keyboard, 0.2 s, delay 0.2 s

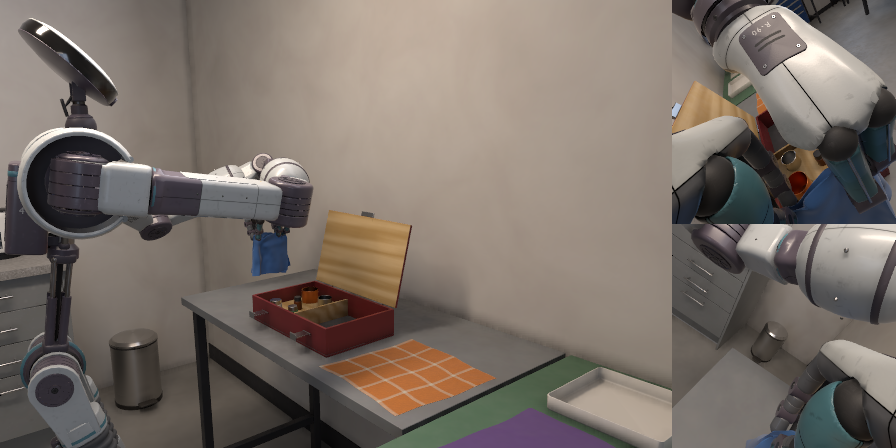R -288 388 1932, 0 100 0, -62 0 78, 0, tips 21 45 152, 29 65 154, 6 66 154. L -214 388 1992, 0 100 1, -61 0 80, 0, tips 22 -48 152, 29 -68 154, 6 -65 153. Base. Camera 1493, 0 18 98, 100 3 0

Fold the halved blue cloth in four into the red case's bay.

-
